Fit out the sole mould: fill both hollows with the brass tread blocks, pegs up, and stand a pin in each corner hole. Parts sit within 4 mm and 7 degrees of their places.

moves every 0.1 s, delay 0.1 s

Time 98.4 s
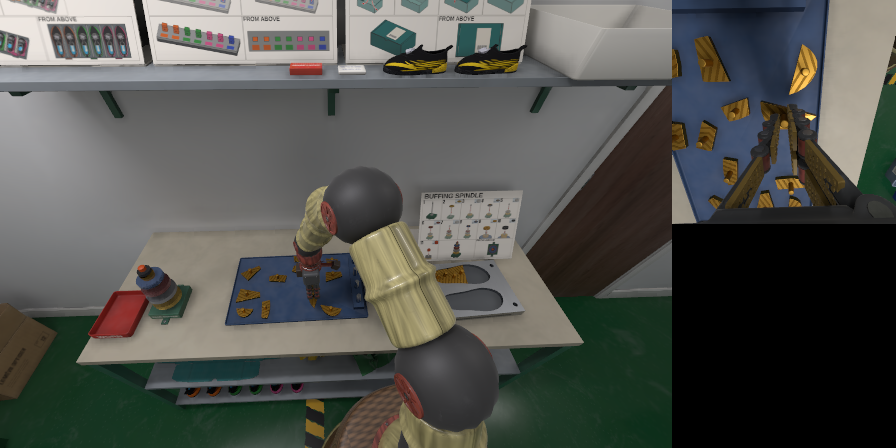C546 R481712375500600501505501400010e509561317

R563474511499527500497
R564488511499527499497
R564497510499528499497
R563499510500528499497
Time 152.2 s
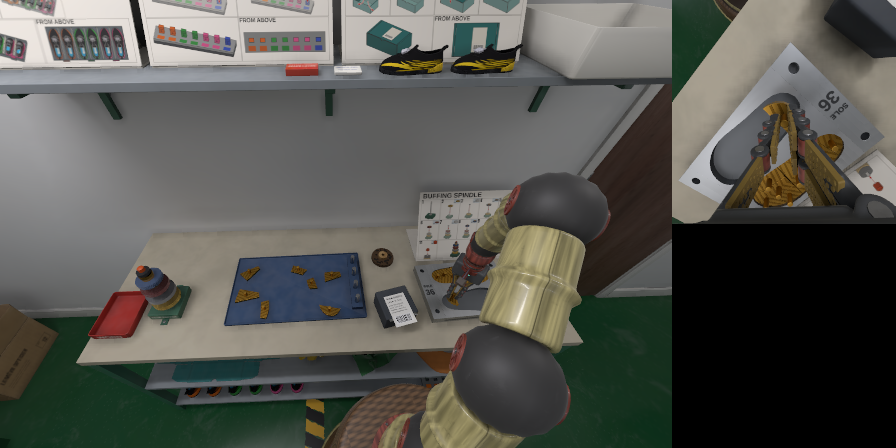C546 R606714373500600499424500565010e573563316

hold
Re503496506
R499498498
hold
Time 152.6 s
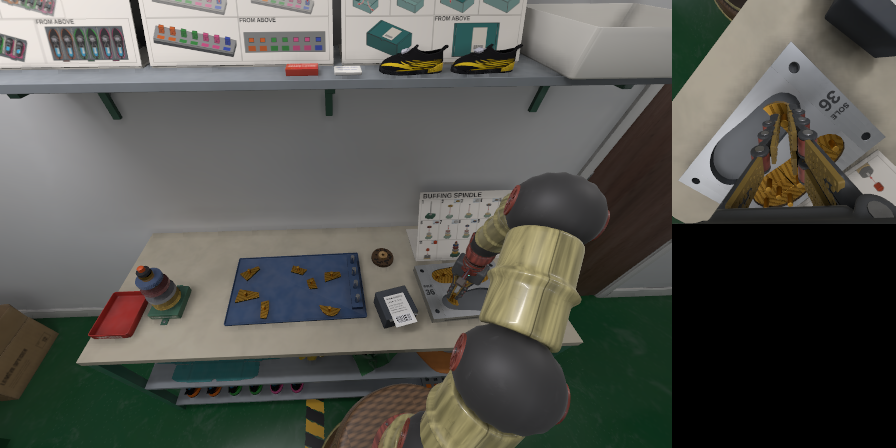C546 R606714373500600500424500565010e574563316

hold
hold
R499503498500502500500
R499508498500503500500
R499511498500503500500
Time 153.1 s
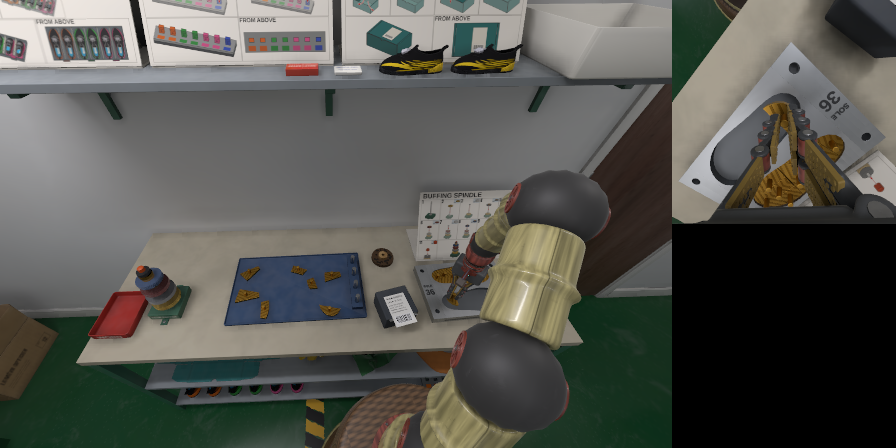C546 R606715373500600500425500566010e574563317

R500510499
R500509499
R500508499
R498506499
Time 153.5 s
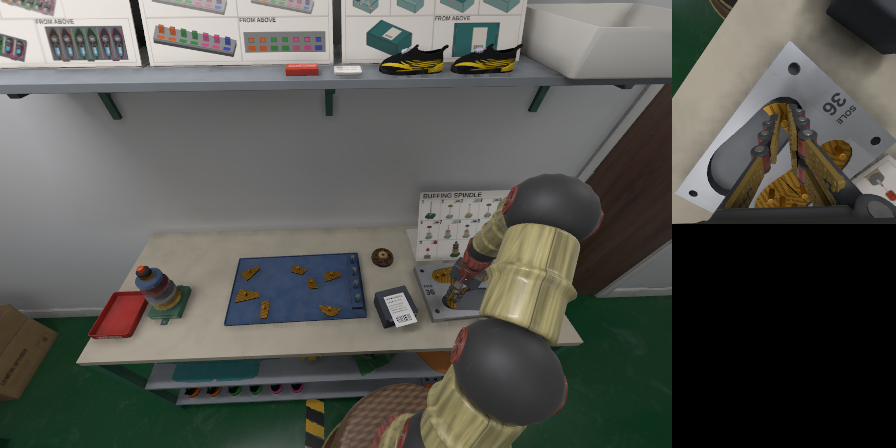C546 R606720372500600499427500568010e575566319

R497505499
R496503499
R495501498
R495499498
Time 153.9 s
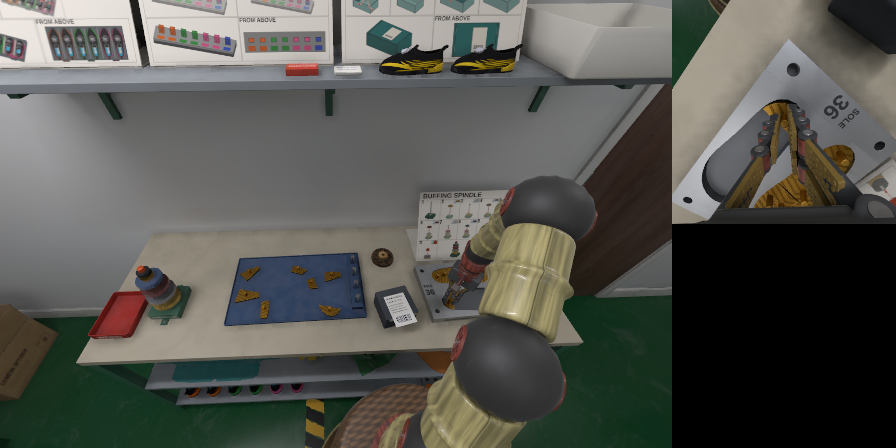C546 R605723373500600499427500568010e576568320

R495499498
hold
R498499499
hold
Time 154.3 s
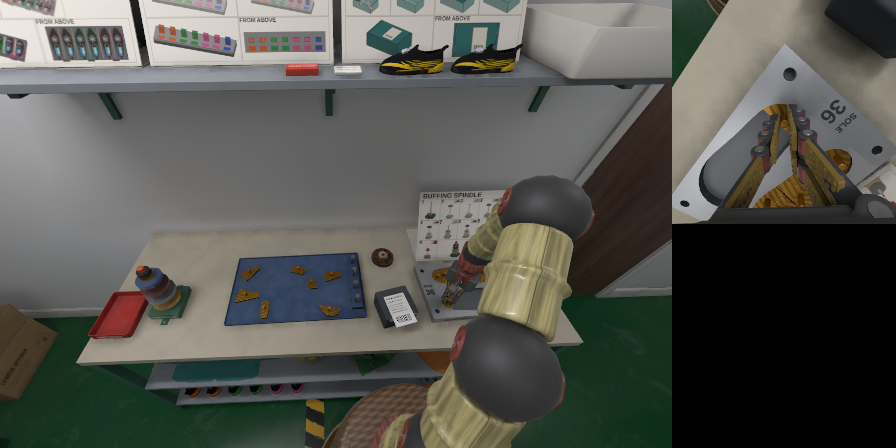C546 R604724372500600500427500568010e575568321

hold
R499500498500500500511
hold
hold
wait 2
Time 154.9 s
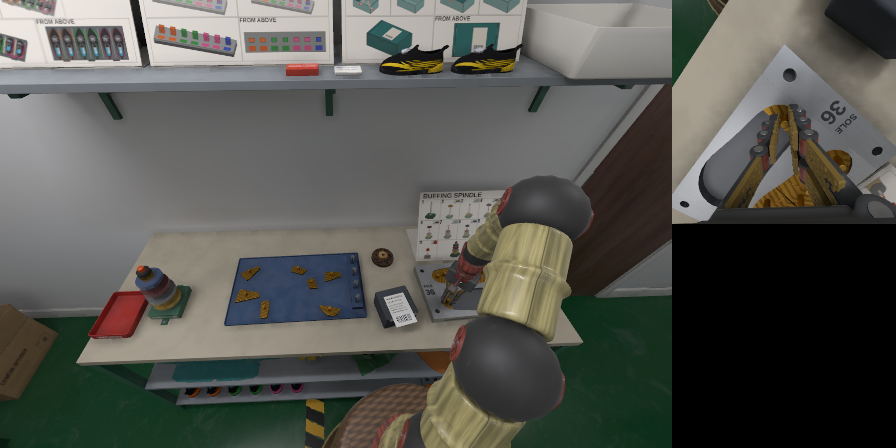C546 R603724372500600499427500568014e575568321

R500498500
R500492500
R499483500
R495471500501499500500
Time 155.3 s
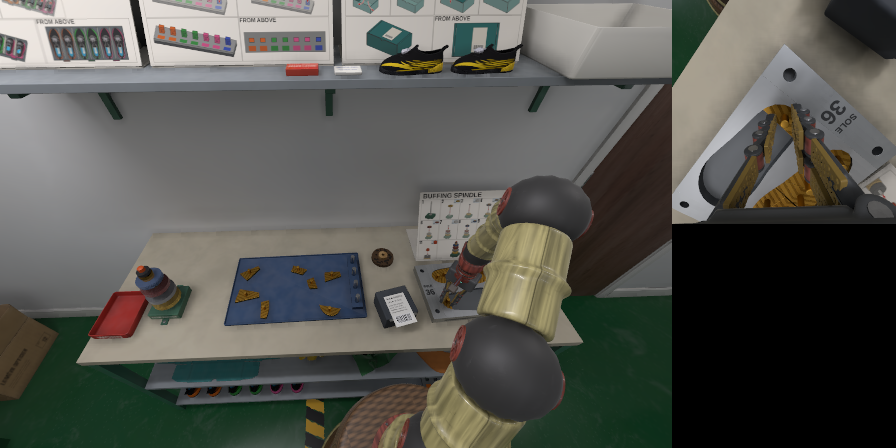C546 R604724372500600499427500568021e575568321

R488464501501498500500
R476466506500497500500
R464474510499495500500
R456486513499493500500
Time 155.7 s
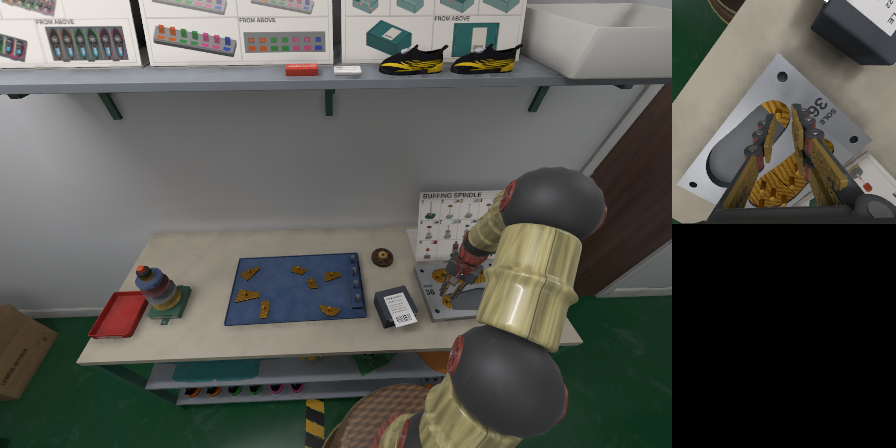C546 R599711374500600500425500566021e569560315

R453494513500491500500
R453498512500491501500
R454498512500491501500
R454499512500491501500
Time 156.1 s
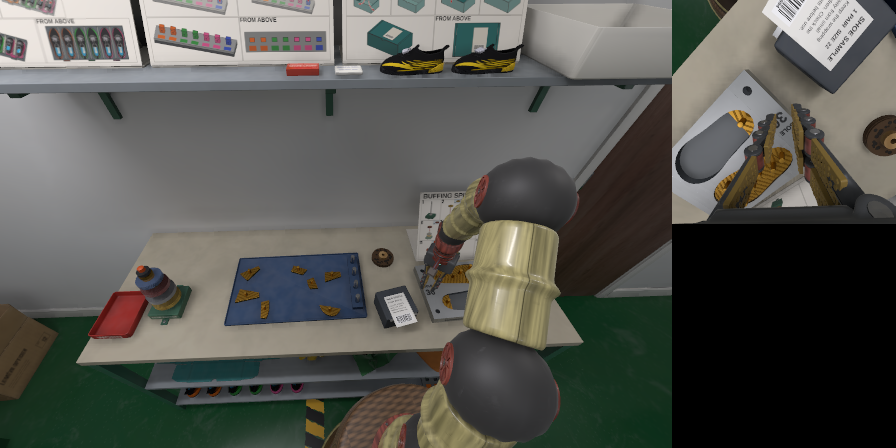C546 R581708379501600500418501557021e560557316

R454499512501491501500
R454499512501491501500
R454498513501491501500
R454498513500491501500
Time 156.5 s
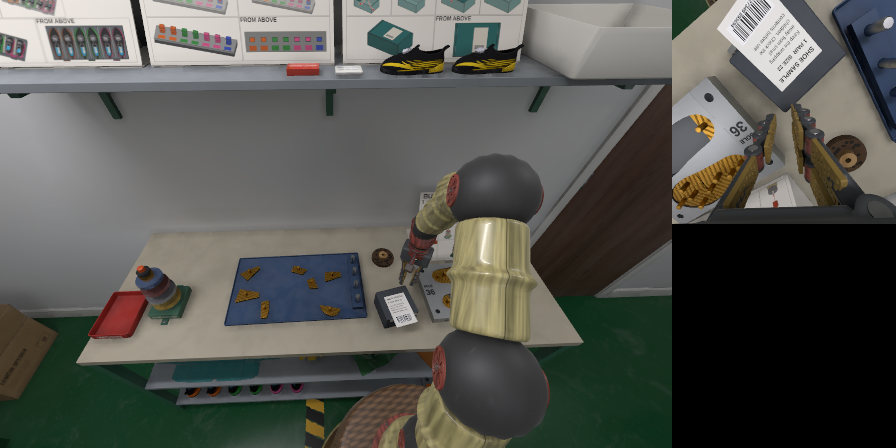C546 R562708385501600500411501546021e551558319

R454498513500491501500
R453499512500491501500
R453498512501491501500
R454498512501491501500
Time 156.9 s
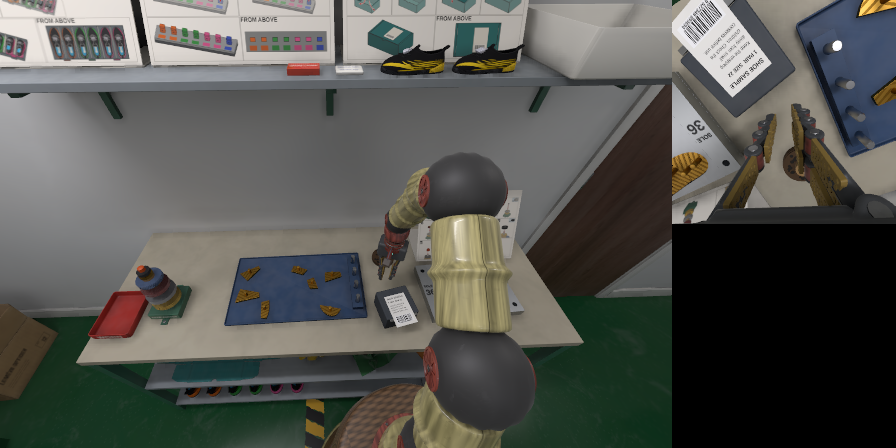C546 R544708391500600499406501535021e542559322

R455498513500491501500
R455499513500491501500
R454501513500491500500
R454507513501490500500
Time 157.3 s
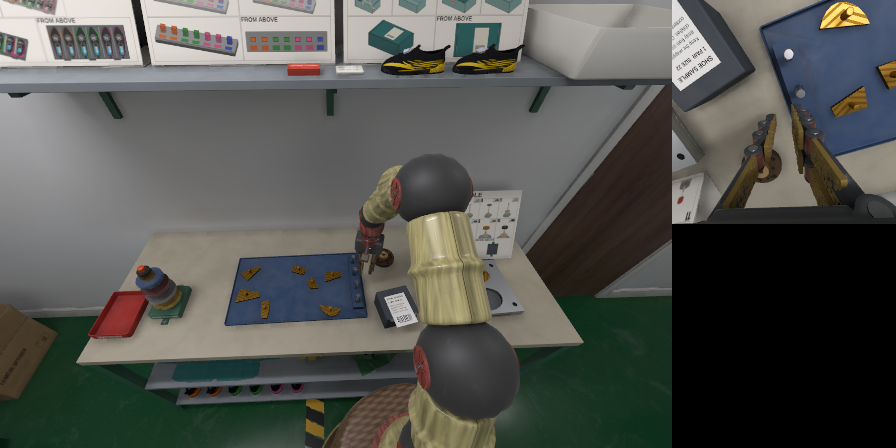C546 R525708396500600499403501522021e533562325

R454514513501491501500
R456523512500492501500
R458526512500493501500
R467521509500495501500
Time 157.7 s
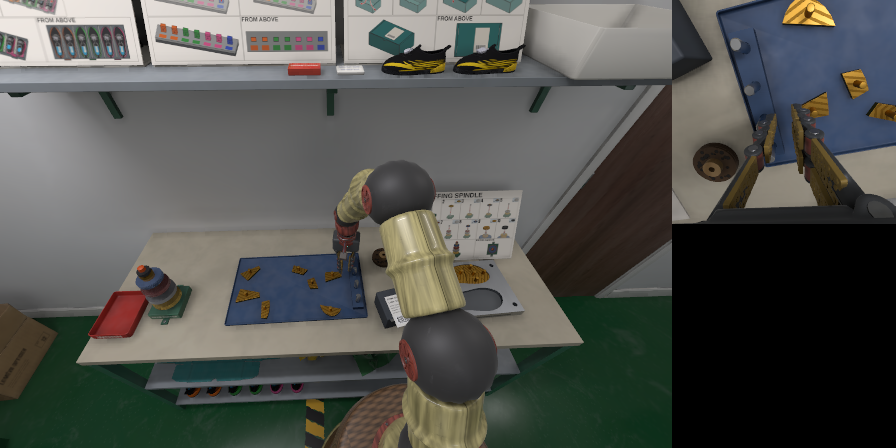C546 R506714402501600500401501510021e523568331

R478511506501497501500
R490503502
hold
hold
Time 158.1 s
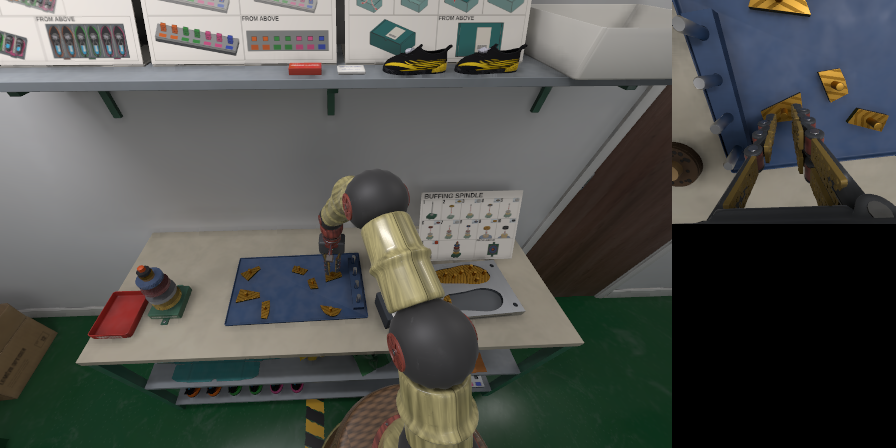C546 R496720404501600500400501505021e517574334

hold
hold
hold
R502498500
hold
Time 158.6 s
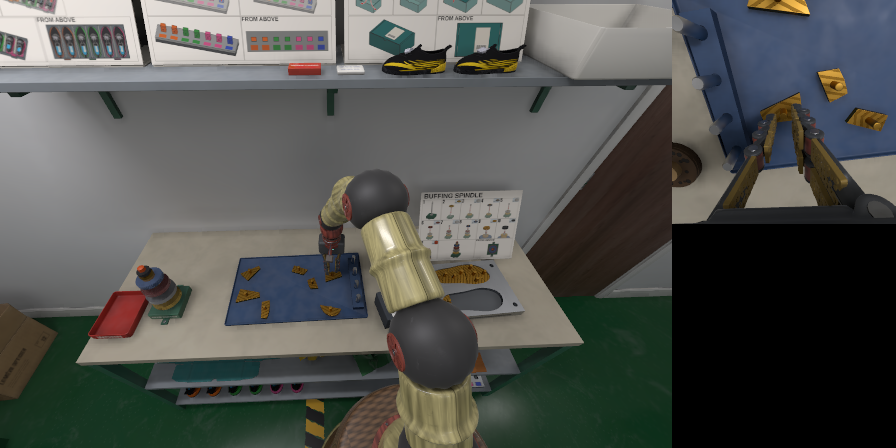C546 R496720405500600500400500505021e517575335

hold
hold
R502506499
R502513499
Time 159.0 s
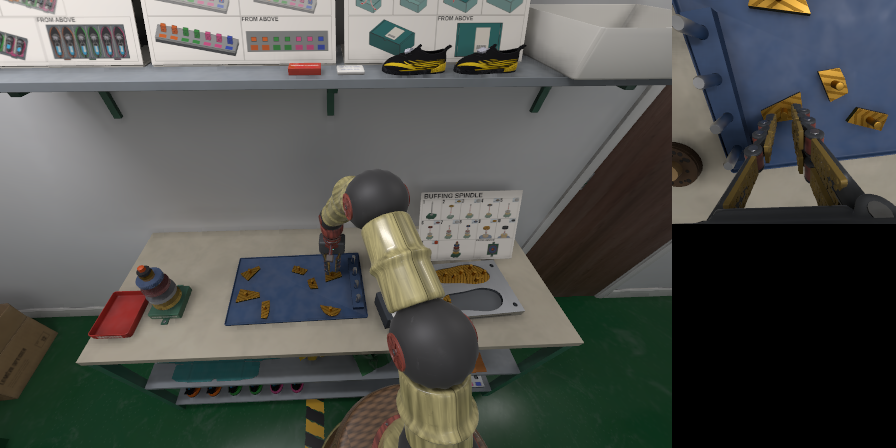C546 R496720405500600500400500505021e517575335

R502517499
R501513500500500500486
R501507499
R501502499
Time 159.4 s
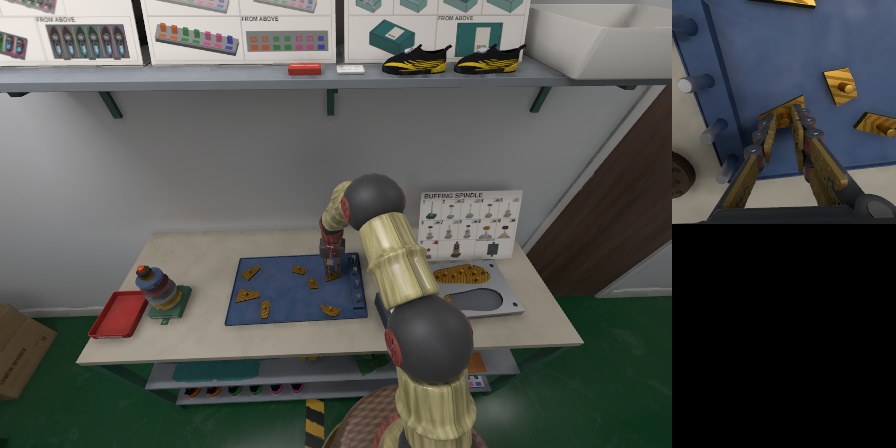C546 R496727405501600499400501505021e516578337

hold
hold
hold
R500497500
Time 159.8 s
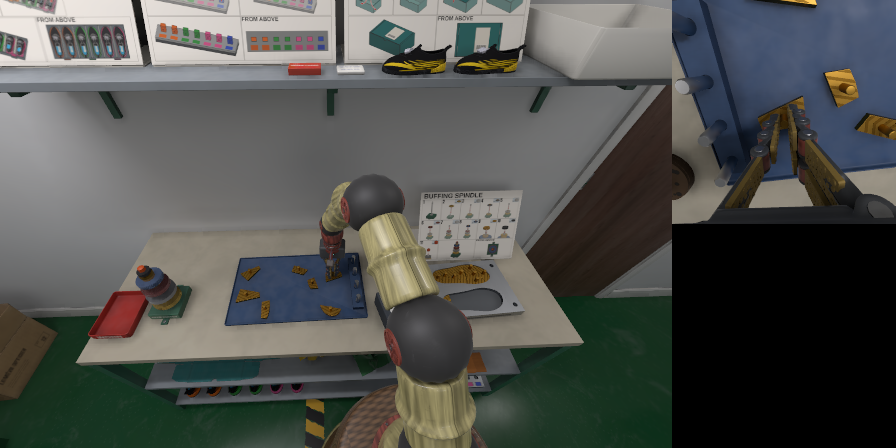C546 R496727405501600500400501505010e516579338

R500491500
R502483499501499501500
R507472498501497501500
R514464495500495500500
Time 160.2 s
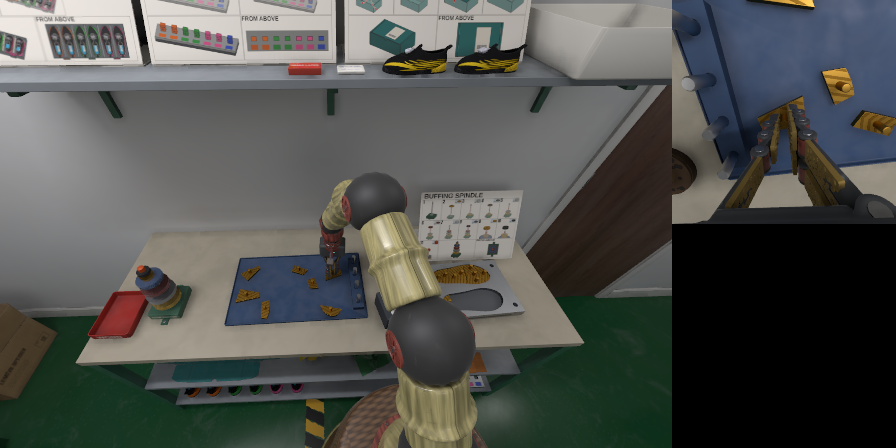C546 R497724404500600500400500504010e517577336

R526460493499492500500
R537461490499488500500
R544466488500485500500
R545472488500485500500
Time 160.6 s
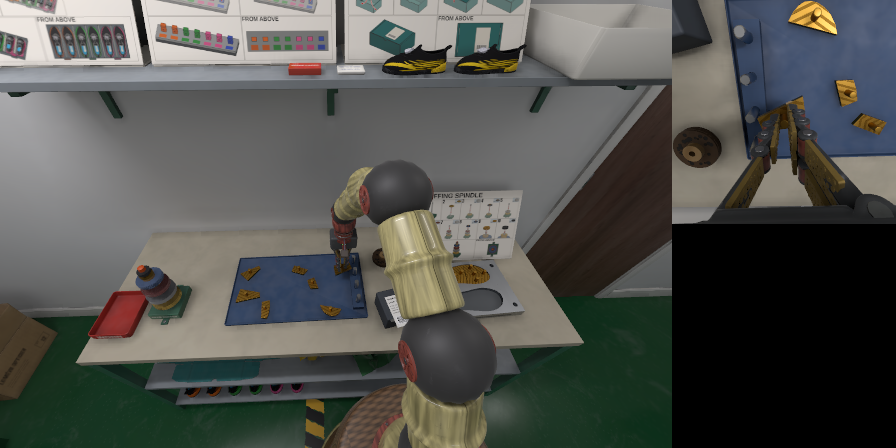C546 R508709402500600500400500490010e523567329

R545483487499485499500
R545493487499485499500
R545498487500484499500
R545498488500485499500
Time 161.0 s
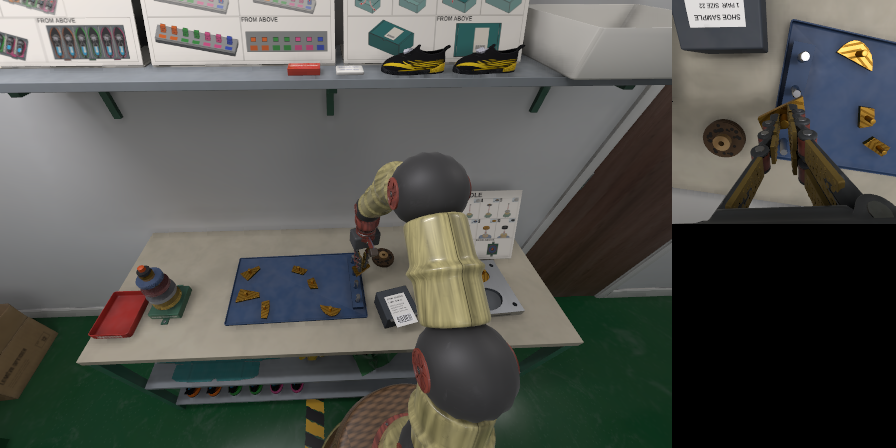C546 R525703397500600500405499469010e532560323

R545498487500485499500
R545498487500485499500
R545498486500485500500
R545498487500485500500
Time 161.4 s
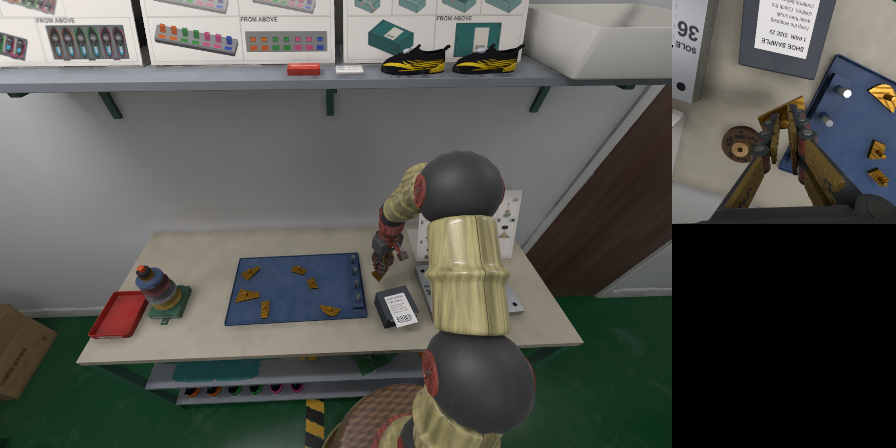C546 R544703392500600500414500450010e541557320

R544498487500485499500
R544498487500485499500
R543498487500484499500
R544498488500484499500
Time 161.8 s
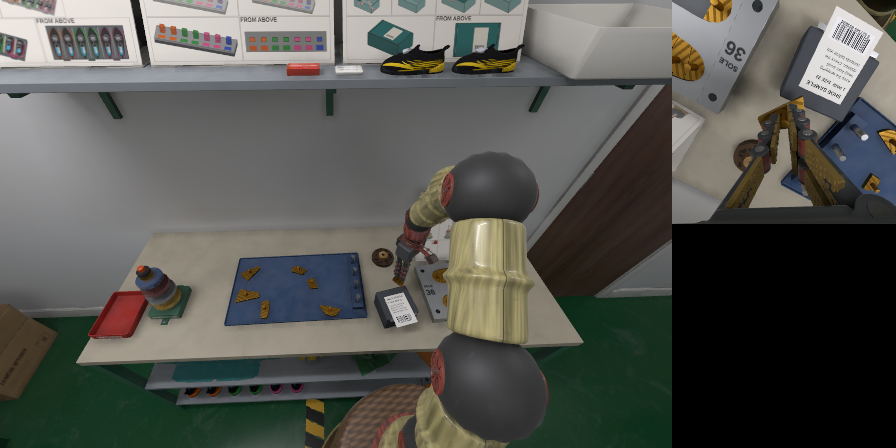C546 R562703387499600500426499432010e549556317

R543498487500485499500
R543498487500485499500
R543498487500485499500
R544498487500485499500
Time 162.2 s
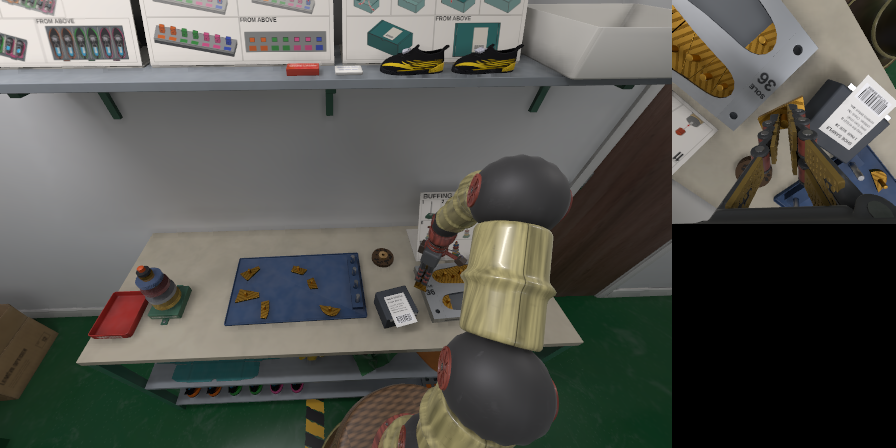C546 R580704382499600500443500418010e557556315

R544499487500485499500
R543501487500485499500
R543508487500485499500
R542516487500485499500
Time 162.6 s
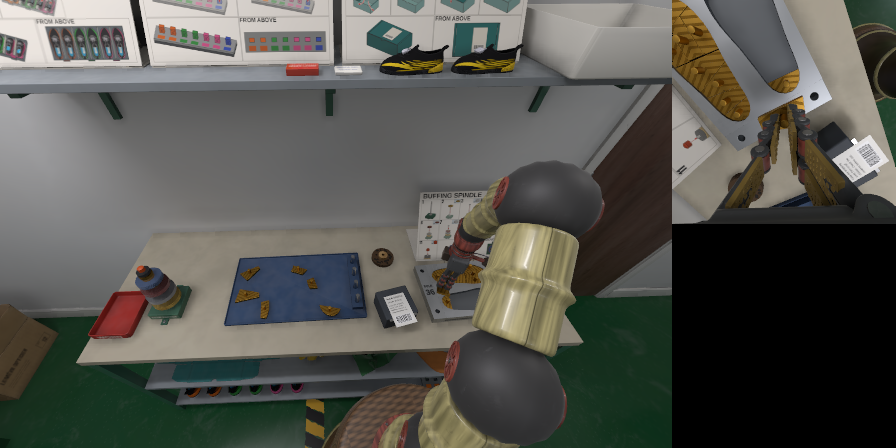C546 R597704377500600500462500408010e566557313

R539521488500485499500
R534520490500486499500
R524513493501489499500
R514505495501492499500
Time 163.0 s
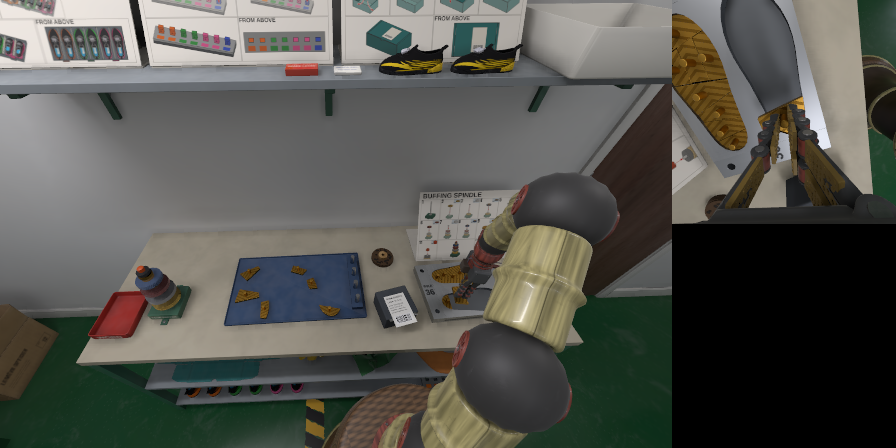C546 R613713373500600499482499402010e576563315

R505500497
hold
R499498499500500500500
R500498499
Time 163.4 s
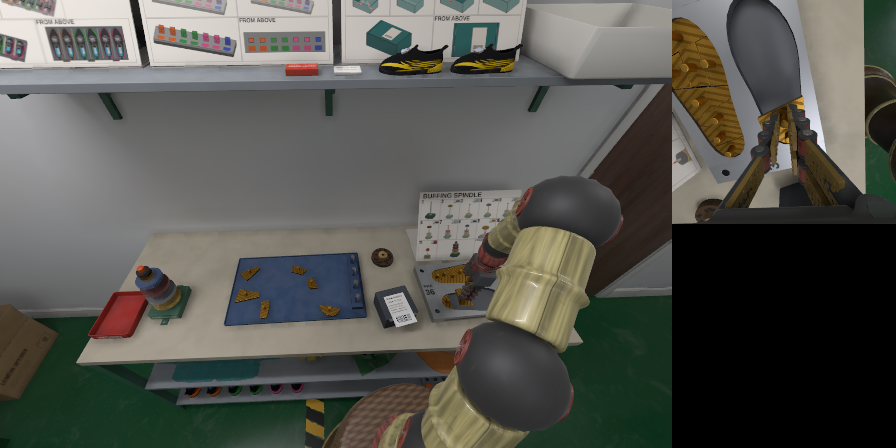C546 R615714372500600500487500401010e578564316

hold
hold
hold
R498497499
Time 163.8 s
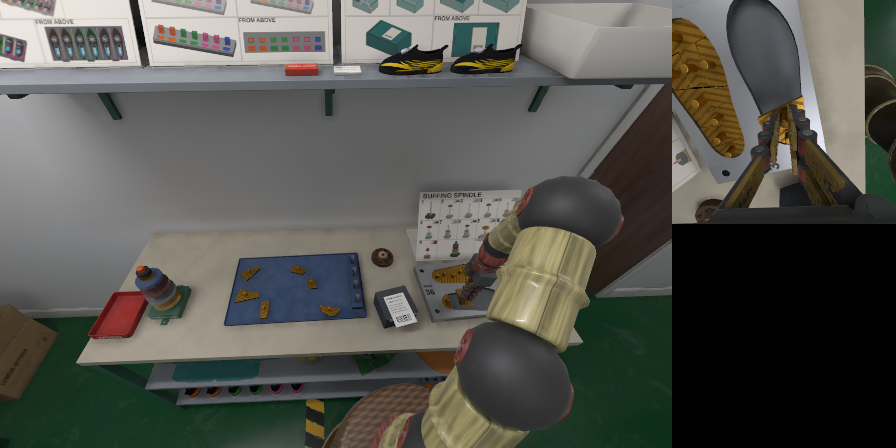C546 R615714372500600500487500401010e578564315

R497497499
hold
hold
hold
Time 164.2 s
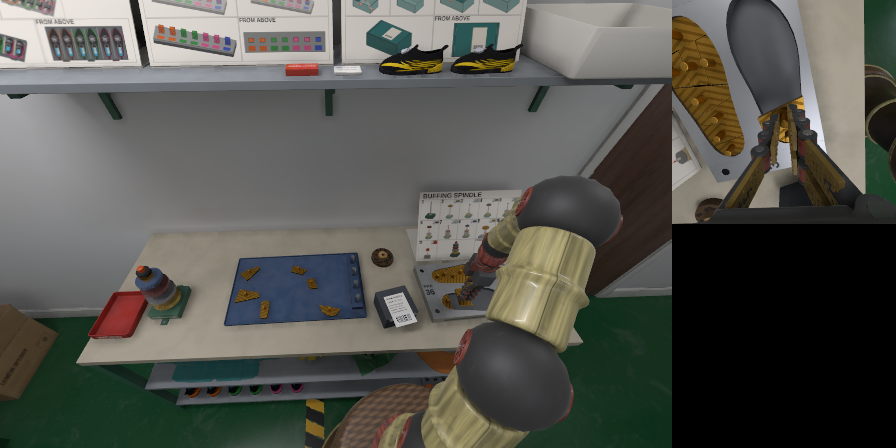C546 R615714372500600500487500401010e578564315

R500502499
R500507499
R500511499
R500511500
R499510499
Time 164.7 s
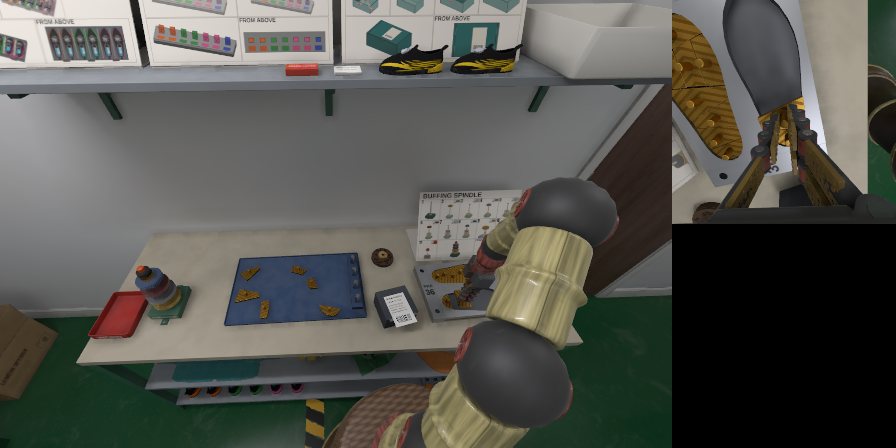C546 R615717372500600500487500401010e579566317

R499508499
R498506499
R496504499
R493503498
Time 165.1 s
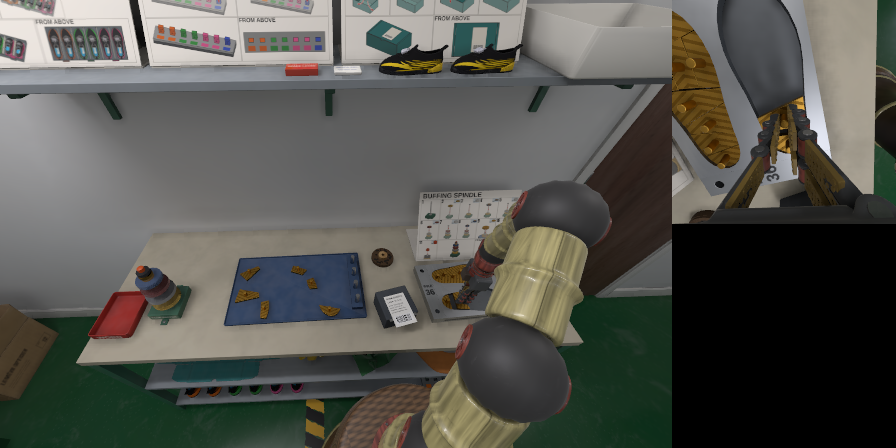C546 R615722373500600500487500401010e580569319

R492501497
R492499497
R493498498
R496498499
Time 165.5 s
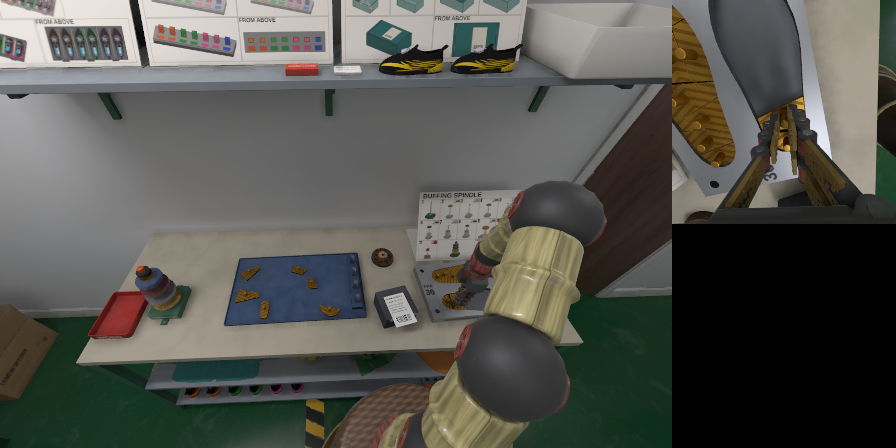C546 R612724372500600500487500401010e579569319

R498499499
hold
hold
hold
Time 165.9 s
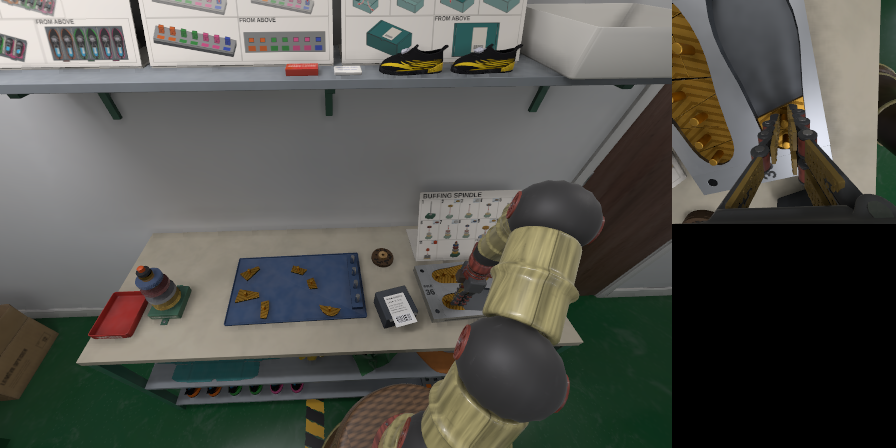C546 R611724372500600500487500401010e579569320

R499499499500500500511
hold
hold
hold
hold
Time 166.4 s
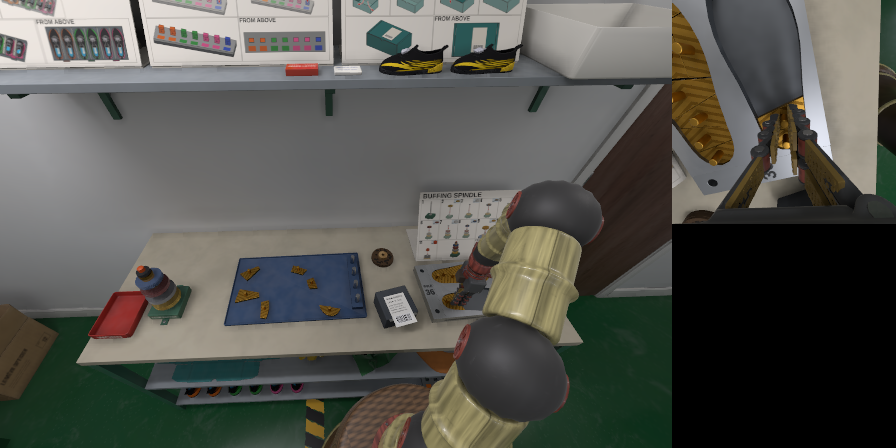C546 R611724372500600500487500401011e579569320

R499497499
R499487499
R497476499
R485463502500501500500
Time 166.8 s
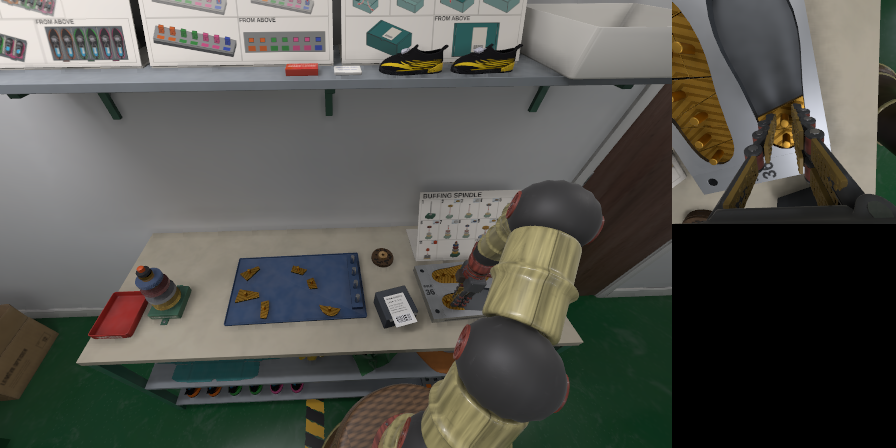C546 R611723372500600500487500401021e578569319

R469460503500502500500
R453468507500503500500
R443483508500504500500
R439494510499505501500
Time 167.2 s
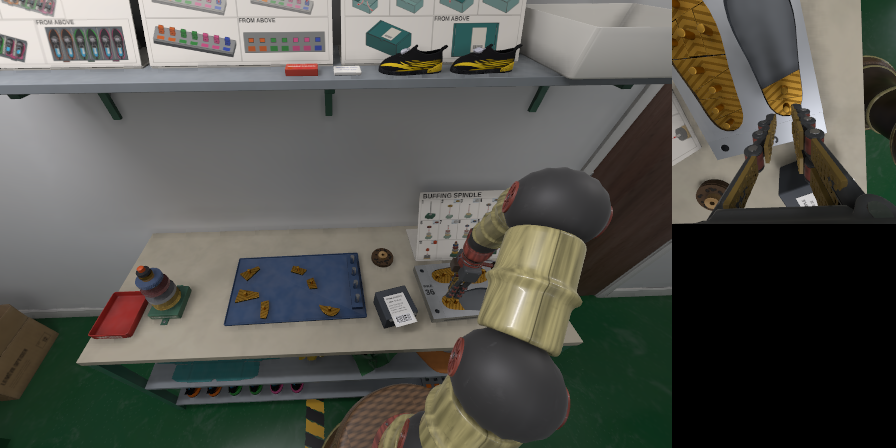C546 R600709374501600501484501401021e569559314

R439498511500506501500
R438499510500507501500
R438499509500508501500
R437499508500507501500
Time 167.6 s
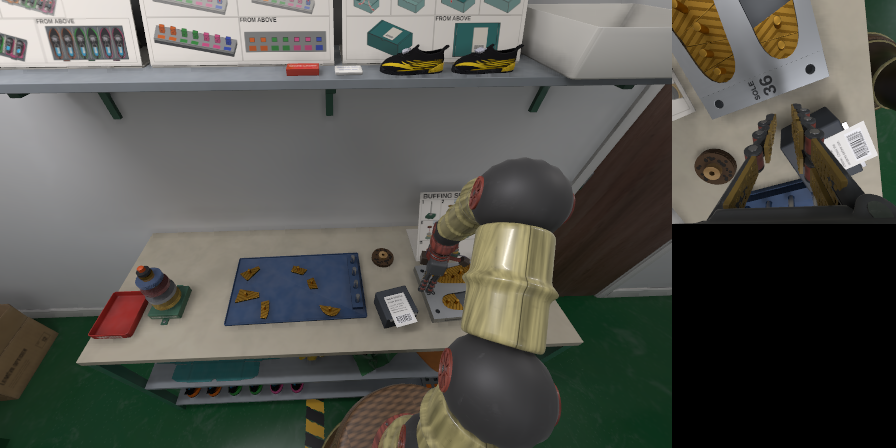C546 R576708379501600500476500403021e557557315

R437499509500507501500
R438499509500507501500
R438499510500507501500
R438500509500507501500
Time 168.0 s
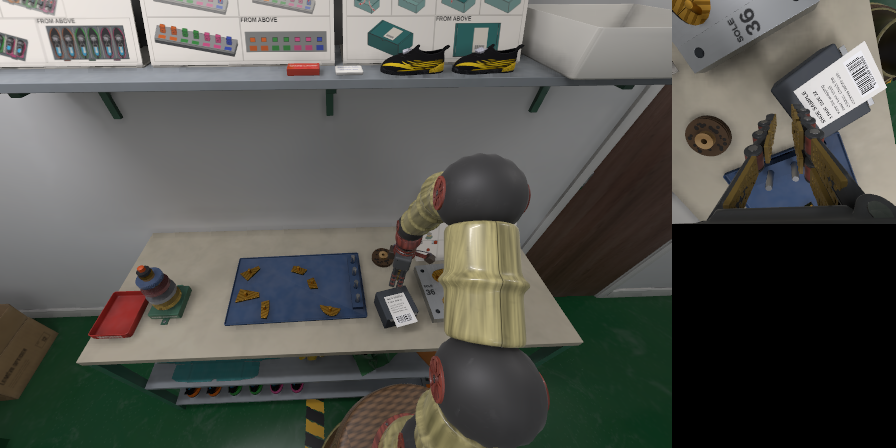C546 R551707383501600500466500406021e545557317

R438499510500507502500
R438499510500507502500
R438499510500507501500
R438500510500507501500
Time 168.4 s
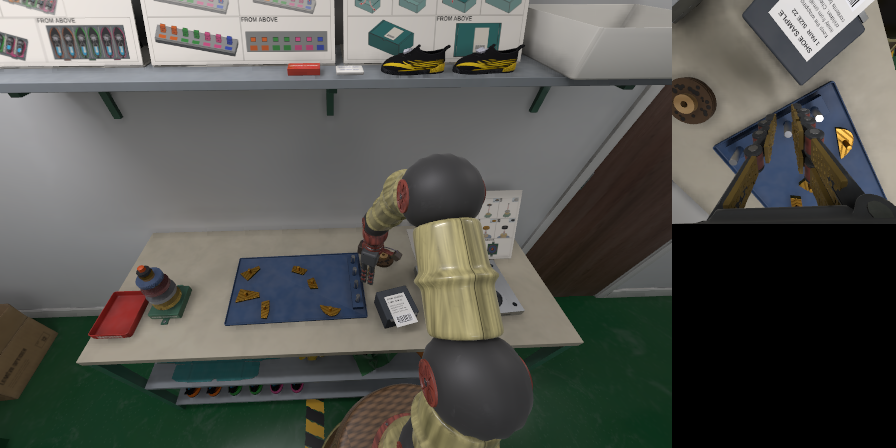C546 R526707388501600500457500410021e533558319

R438499511501507501500
R439499510500508501500
R438499510500508501500
R439499511500507502500
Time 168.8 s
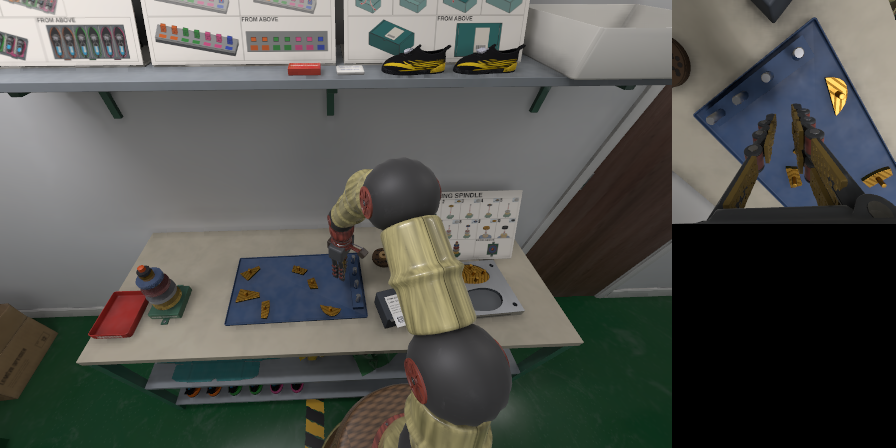C546 R501707392501600500448501414021e521562322

R439499511501507502500
R439499511500507501500
R439499511500507501500
R439500511500507501500
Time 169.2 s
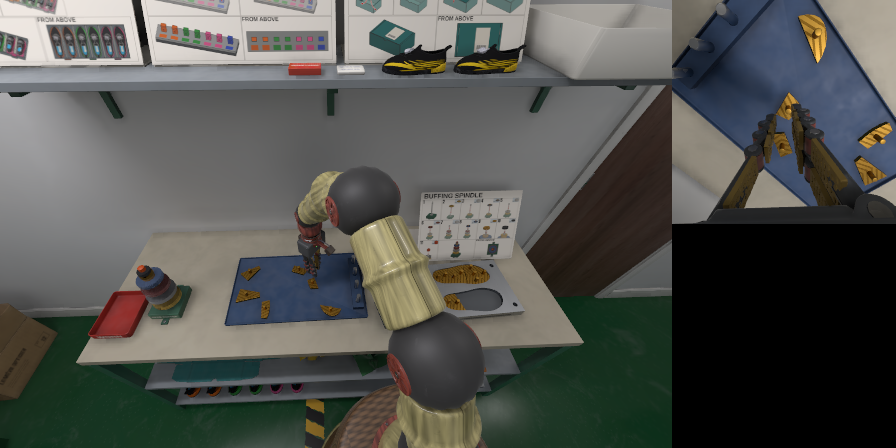C546 R476707397501600500440500420021e508567325

R439499510501507501500
R439499510501507501500
R440499510500507501500
R440502510500507502500
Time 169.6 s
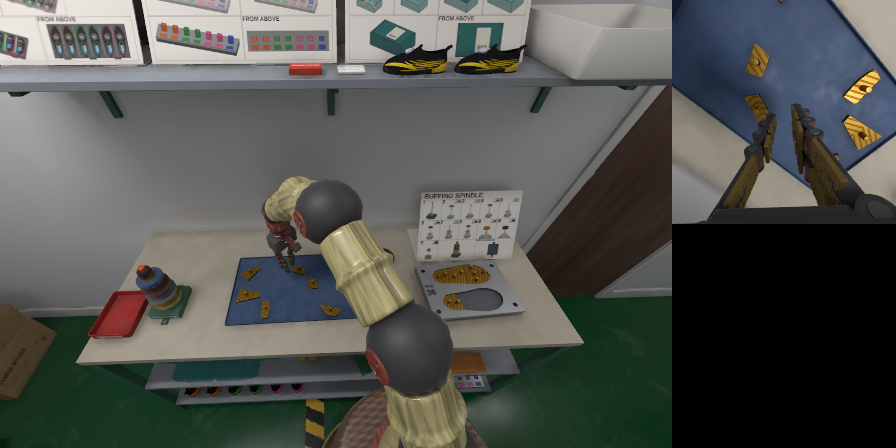C546 R451707401501600500432501427021e496576328

R440507511500506502500
R440518511501505501500
R442529510501504501500
R453528507501503501500
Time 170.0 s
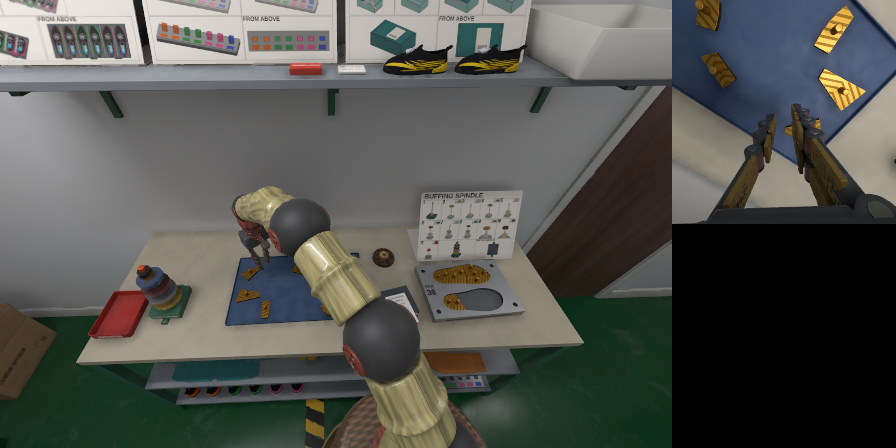C546 R426711406501600499426500433021e482590332

R468518505
R485505503501501502500
hold
R502498499
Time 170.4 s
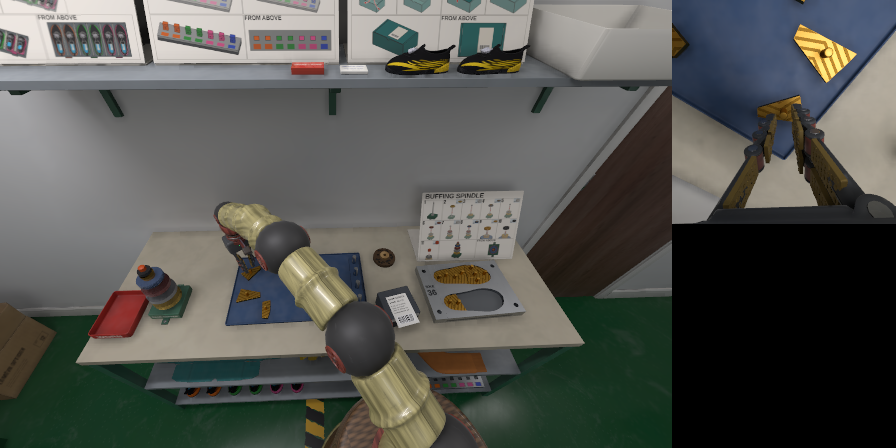C546 R412720408501600500424501435021e475605334

R502499499
hold
hold
R502498500
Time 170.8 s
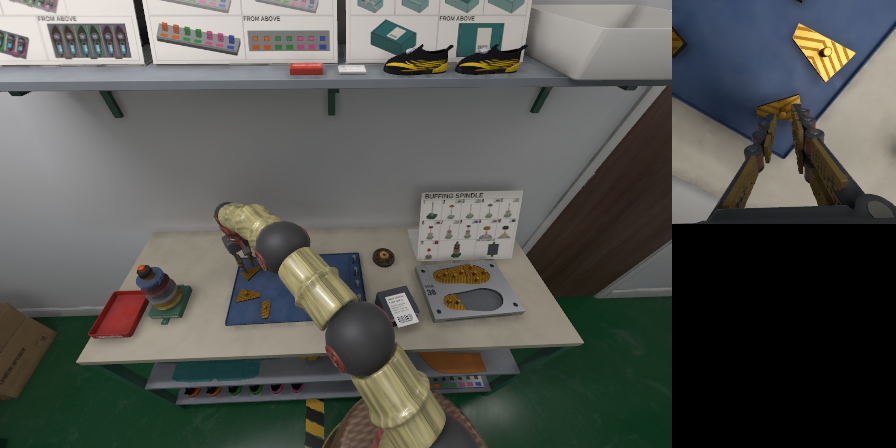C546 R412720408500600500424500435021e474605335

R504498500
hold
hold
hold
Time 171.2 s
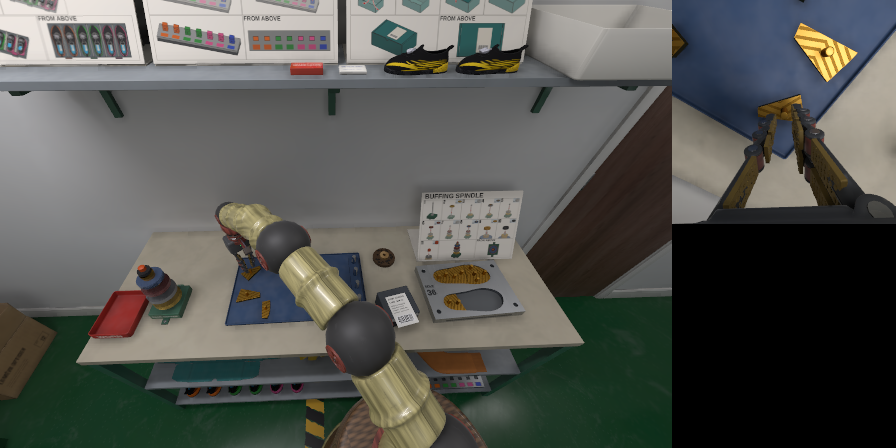C546 R412720408500600500424500435021e474605335

R501506499
R502513499
R502517498
R501512499500500500486
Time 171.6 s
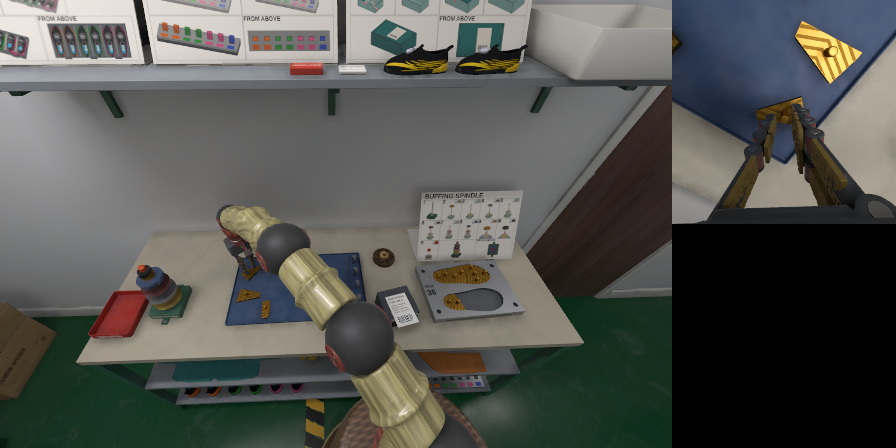C546 R412724408500600500424500435021e474607335

R501506499
R502501499
hold
hold
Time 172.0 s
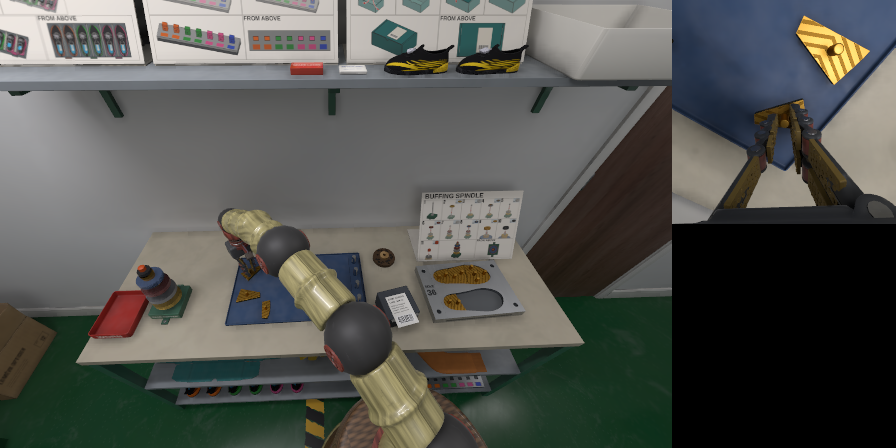C546 R412727408500600500424500435013e474610336

R501498499
R501496499
R501487499
R504475499500501500500
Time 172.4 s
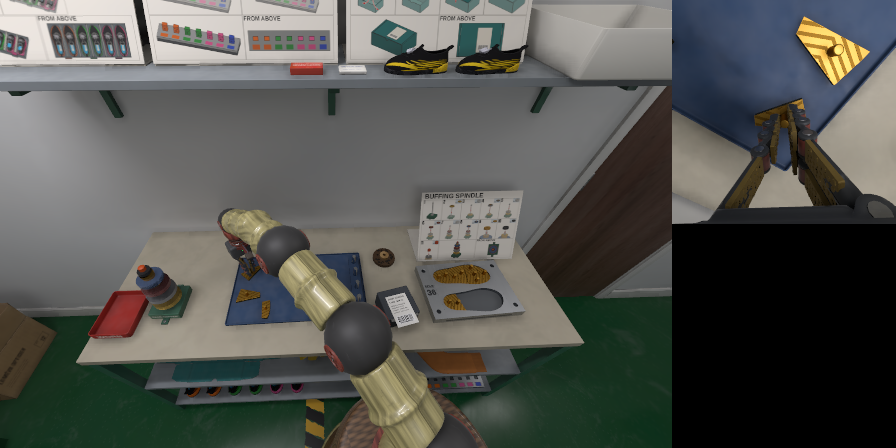C546 R412727408500600500424500435010e474610336

R517460497500505500500
R533452494500510500500
R549450492500514501500
R559457490500517500500
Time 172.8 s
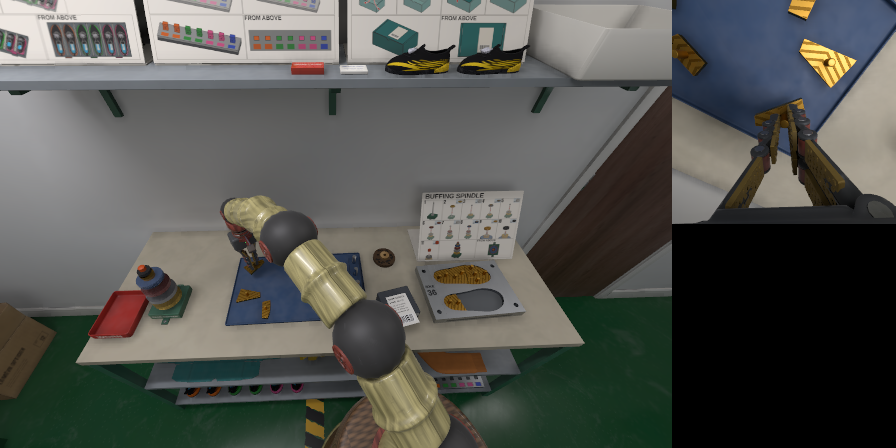C546 R421712407500600501418500442010e479597333

R564473490499518499500
R564488490499518499500
R564497490499519499500
R564498490499519499500
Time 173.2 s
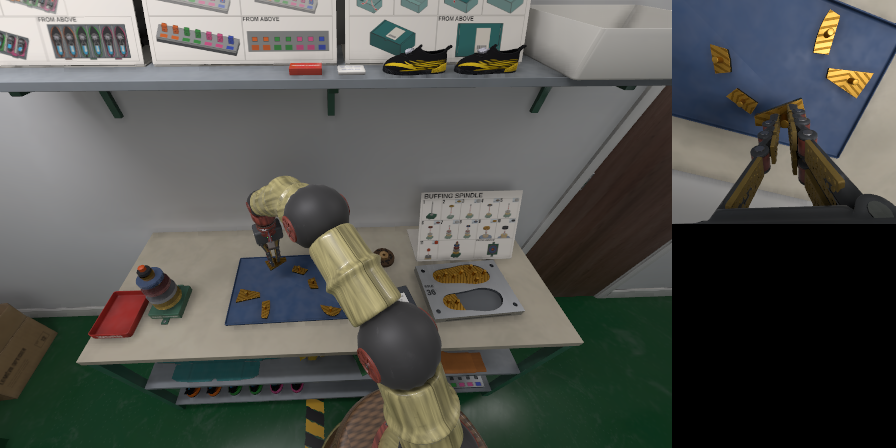C546 R445703403499600501406499465010e492578328

R564497490499519499500
R564497489499518499500
R563498489500518499500
R563497490500518499500
